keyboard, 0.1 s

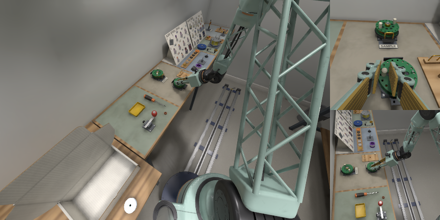R 114 643 745, -57 63 53, 69 1 73, 22. Base. Camera 725, 0 82 58, 100 0 0

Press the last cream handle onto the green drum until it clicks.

> d1 r4 s1 z6
